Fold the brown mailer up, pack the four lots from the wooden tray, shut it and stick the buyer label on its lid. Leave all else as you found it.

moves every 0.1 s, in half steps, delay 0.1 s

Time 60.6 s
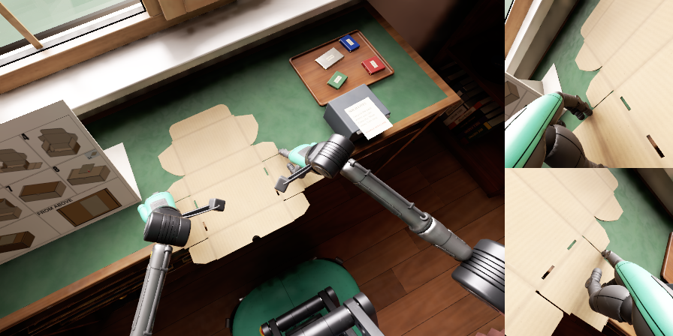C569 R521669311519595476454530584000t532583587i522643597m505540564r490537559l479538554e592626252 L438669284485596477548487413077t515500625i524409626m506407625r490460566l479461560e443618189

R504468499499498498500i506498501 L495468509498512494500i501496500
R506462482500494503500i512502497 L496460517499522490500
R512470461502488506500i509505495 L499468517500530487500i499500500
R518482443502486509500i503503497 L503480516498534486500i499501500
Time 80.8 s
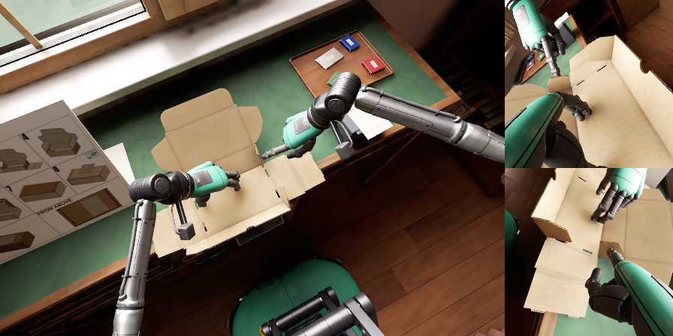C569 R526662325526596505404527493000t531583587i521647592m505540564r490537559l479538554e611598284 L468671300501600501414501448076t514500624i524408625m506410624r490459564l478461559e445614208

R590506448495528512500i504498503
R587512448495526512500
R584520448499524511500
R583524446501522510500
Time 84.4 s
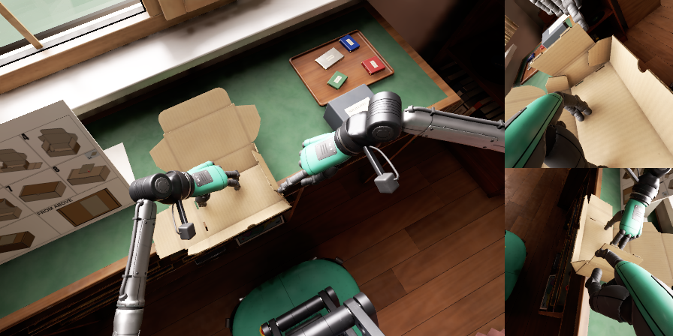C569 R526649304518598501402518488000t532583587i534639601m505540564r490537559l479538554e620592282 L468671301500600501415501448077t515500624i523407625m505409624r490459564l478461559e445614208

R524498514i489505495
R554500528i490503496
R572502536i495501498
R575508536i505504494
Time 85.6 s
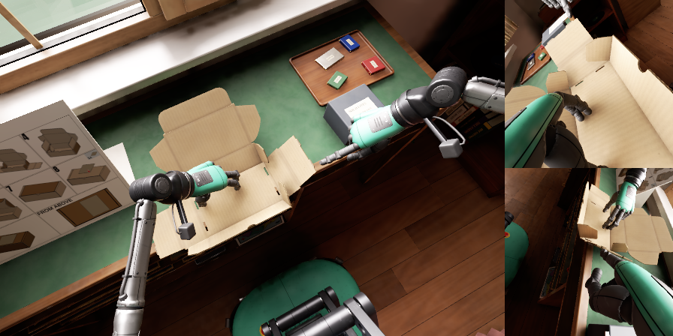C569 R555649320511599501402511486000t532583587i527645596m505540564r490537559l479538554e635578275 L468671301500600501415501448077t515500624i523407625m505409624r490459564l478461559e445614208

hold
R498500501i500499501
hold
R480494498500498500500t494464530i498460527m500505536r500503507l500501504 L499502490t500500501i501499500m501497501r500500501
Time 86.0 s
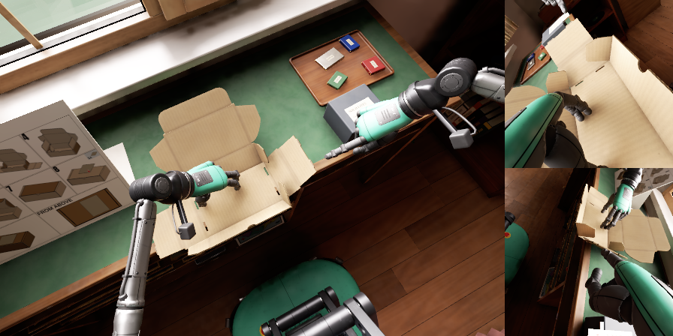C569 R556648322510599501402510485000t532583587i527645595m505540564r490537559l479538554e636577275 L468671301500600501415501448077t515500624i523407625m505409624r490459564l478461559e445614208

R445480497498496501500t489429537i497448530m501539559 L498464486t500505501i501495501m501492502
R415468495498492504500t487433529i497460520m500552552l500500503 L496428477t500511500i500489500m501487501r500500501l501500501
R405464493498492504500t489453509i498482506m501545522l500501502 L490406466t500511499i500490499m501488500
R406466490501492504500t493476500i499495501m501521503 L480418451498496501500
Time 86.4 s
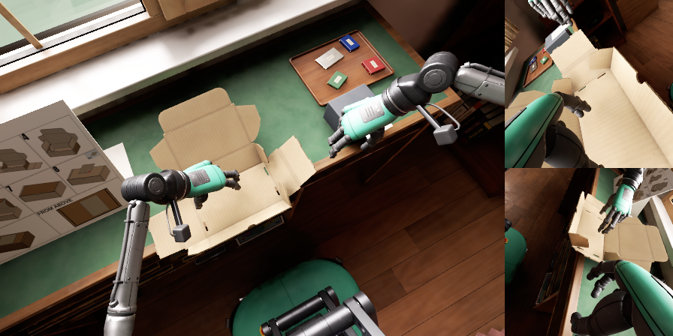C569 R545644321509600501402509481056t520517625i524597625m506581625r490540566l479538558e632581278 L467662298500600500415500448095t515508624i524398625m506398626r490459565l479461559e443613206

R406466490501492504500i500498500 L467438442497492503500
R407470489500490506500e439524533 L452462433494488505500
R408480483498490507500 L441478427492484506500
R410494474498490507500 L434488425492482506500
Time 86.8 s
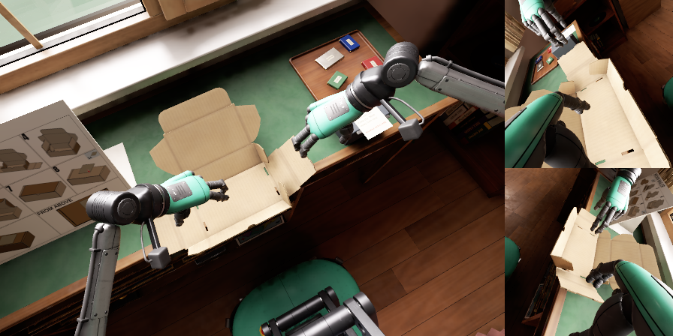C569 R526637319506600501403506475077t515501624i524593625m506593625r490540566l479539559e620588285 L460651285497600498418497443096t515512623i524396625m507394626r490459566l479461560e435611195

R411506462498488510500 L433490426492482506500
R432510466498490507500 L446492441494486505500
R465506480 L471496469
hold
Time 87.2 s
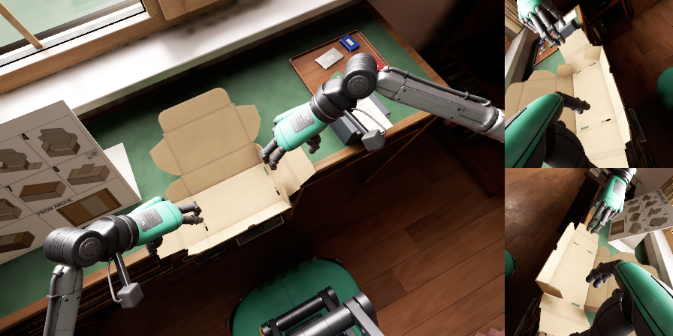C569 R510638312501600499405501468078t515500624i524593625m506593625r490540566l479539559e608594288 L448649272494600494425491434096t515512623i524396625m507393626r490459566l479461560e429607180

hold
hold
R500500500
hold
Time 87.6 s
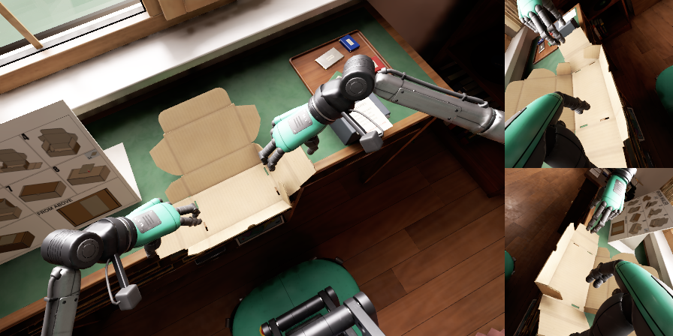C569 R510638312501600499405501468078t515500624i524593625m506593625r490540566l479539559e608594288 L448649272494600493425491434096t515512623i524396625m507393626r490459566l479461560e428606179

R499498498
hold
hold
hold
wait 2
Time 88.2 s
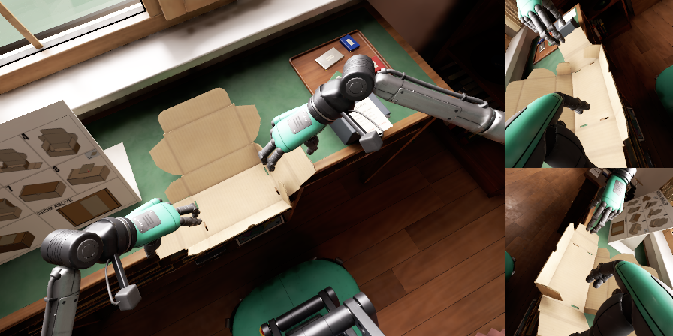C569 R510638312501600499405501468078t515500624i524593625m506593625r490540566l479539559e607594288 L448649272494600493425491435096t515512623i524396625m507393626r490459566l479461560e428606179

Lt519484501i498492497m497512501r500502494l500501495
Lt517474503i499493497m497517501
Lt510465502i500493497m497516501r500502495
Lt502462496i502493497m499516499
Lt501461490m500516498
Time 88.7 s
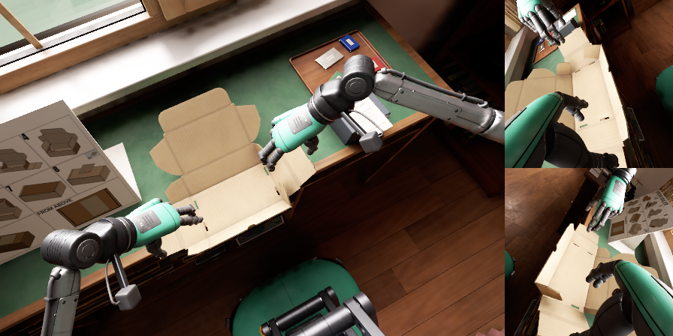C569 R510638312501600499405501468078t515500624i524593625m506593625r490540566l479539559e607594288 L448649272494600493425491435065t531481626i523390623m503411627r490462560l479462555e428606179

Lt501463484i501493497m502516497
Lt500467479i500494497m501515496
Lt500471475i500494496m501515495
Lt500479478i500494496m500514494
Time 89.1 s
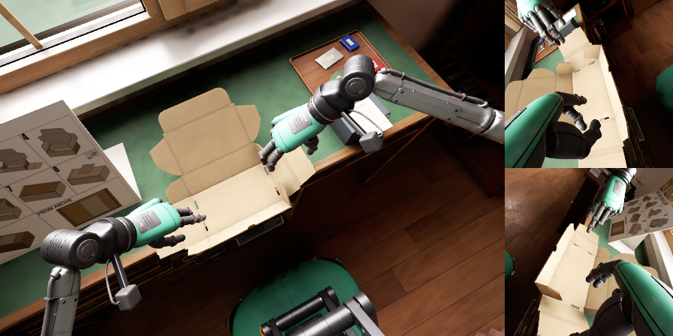C569 R510638312501600499405501468078t515500624i524593625m506593625r490540566l479539559e607594288 L448649272494600493425491435016t532438610i524383619m504430623r490462559l479462554e428606179

Lt500488486i501494496m500514493
Li501491493m500513492
Li501491493m501512491
Li501490492m501511490
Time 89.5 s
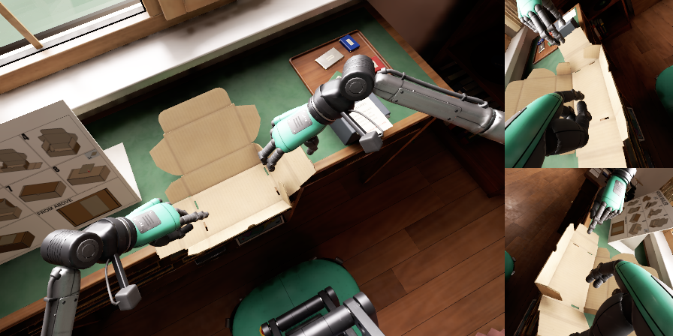C569 R510638312501600499405501468078t515500624i524593625m506593625r490540566l479539559e607594288 L448649272494600493425491435000t532417588i525374613m504449614r490462559l479462554e428606179

R484508490504498502500 L491504486498496501500i501489491m501510490
R453522475509496505500 L476510462497492503500i501491491m501509489
R424534459515494506500 L464516444495488504500i501494493m500508489
R413536455516494507500 L457518437497488505500i500496495m500507489
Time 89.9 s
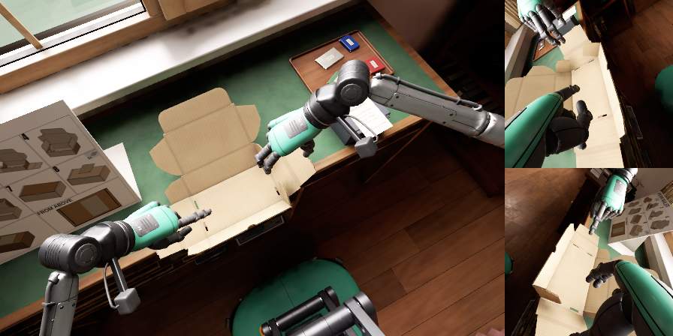C569 R504641309499600503406500466078t515500624i524593625m506593625r490540566l479539559e603597288 L445650268493599492427489432000t532417588i526360601m506464599r490462559l479462554e427604173

R421544459515494506500 L457520437497488505500m500506488
R439558468511496504500 L459520438495488504500m500505490
R458576478507498502500 L459518438495488504500m500502492
R471590488 L459518438495488504500m500500494
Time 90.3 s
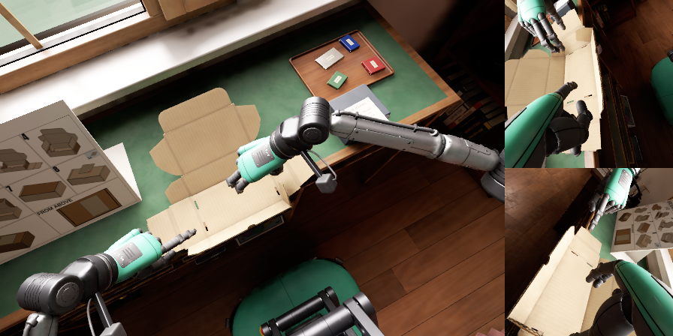C569 R491649303496599511407500463078t515500624i524593625m506593625r490540566l479539559e595602287 L437654256491599489433486427000t532417588i526357597m506471586r490462559l479462554e425599163

R484584493 L474530435494486505500m500499495
R493558495 L502552431493482504500m500498495
R499534498 L526564444493484504500m500498496
R501526502 L538562474495490504500m500498496
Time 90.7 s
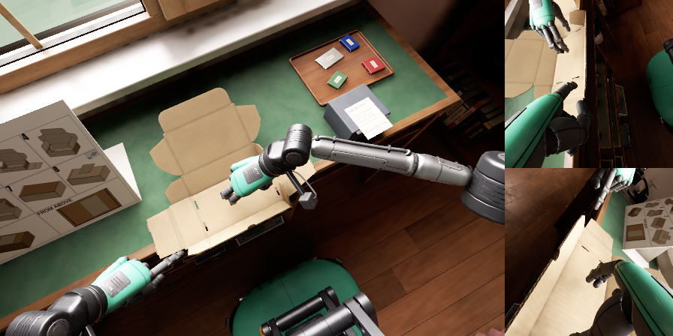C569 R486665301496599512407500463078t515500624i524593625m506593625r490540566l479539559e590607283 L432660243490598484441481421000t532417588i526357597m506471578r490462559l479462554e424591152

R501526502 L539552506m500498496
R503526500 L541548523500498500500m500498496
R500520500 L533536524500498500500m500497496
L519518513m500497497
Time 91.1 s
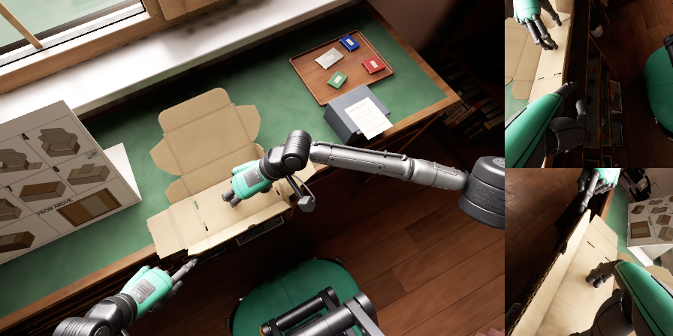C569 R486669301494599512407499463077t515500624i524592625m506593625r490540566l479539559e589609282 L441672242489598482446479419000t532417588i526357597m506467572r490462559l479462554e430600153

R503514500 Lm500497497
R503514500 L498500501m500497497
Lm500497497
Lm500497497
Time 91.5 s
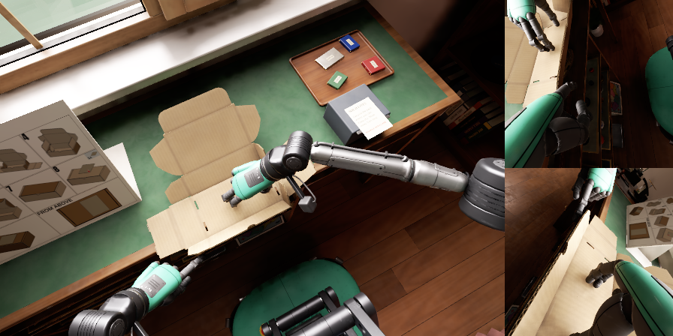C569 R486669301493599512407498463077t515500624i524592625m506593625r490540566l479539559e590609282 L443674243489598482446479419000t532417588i526357597m506463567r490462559l479462554e430600153

Ri500502500 Lm500497497
L498500501
Ri500503500 L497500503
hold
hold
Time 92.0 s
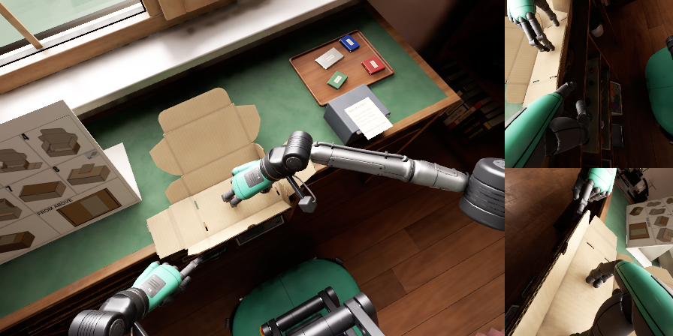C569 R486669301493599512407498463077t515500624i523592625m506593625r490540566l479539559e590609282 L442674243489598482446479419000t532417588i526357597m506460564r490462559l479462554e430600153

hold
Ri501504500 L486492509500502500500
Ri501504501 L476482518500504500500
L471476527498508501500
R501516502499500496500 L474478532498512501500
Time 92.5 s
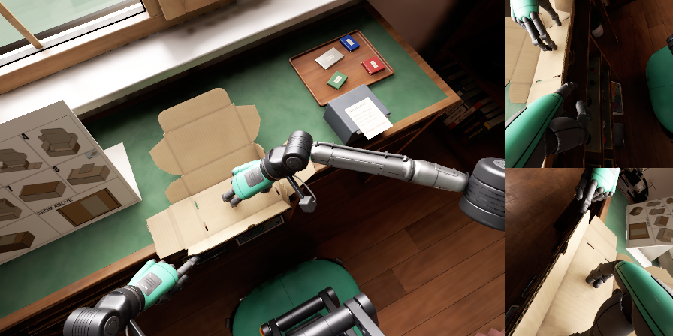C569 R486669301493599512407498463077t515500624i524592626m506593625r490540566l479539559e590609282 L439671245488598482444479420000t532417588i526357597m506460564r490462559l479462554e429600156

L478480536498516501500
Ri501505499 L481482539498518501500i500500499
L486484543497518500500i500499499
R501518502502500496500 L493486545498518501500i500498498
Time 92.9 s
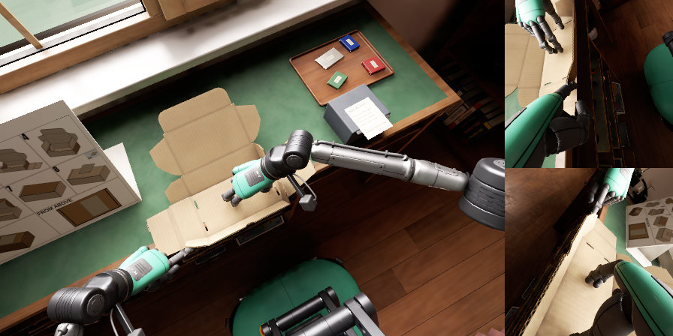C569 R486669301493599511407497463077t515500624i524592627m506593625r490540566l479539559e589609282 L436668251485597482437477426000t532417588i527358598m506460564r490462559l479462554e428602162

Ri500505498 L499488545497518503500i500497497
L503488544495518504500i499497496
R503518500500500497500i500504499 L509488545494518505500i499497496
R504518502499500498500 L516490544495518507500
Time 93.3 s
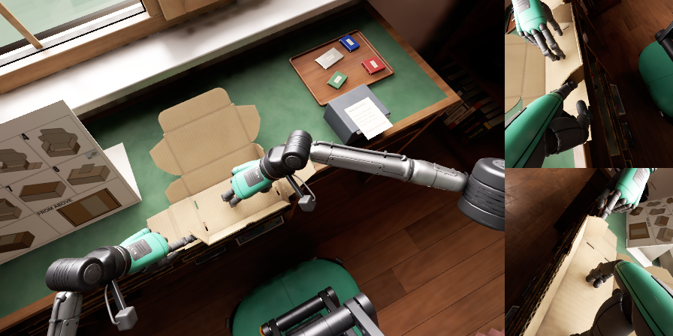C569 R486669301494599511407498463079t515499624i524594625m506593625r490540566l479539559e589609282 L435665259482597482429474435000t532417588i527356597m506460564r490462559l479462554e428605173

Rt500502501i500503500 L522492542495520507500i498498498
L526494538494522508500i498499499
Ri500499500 L533498533495524509500i499501501
L536504527495524509500i501502502
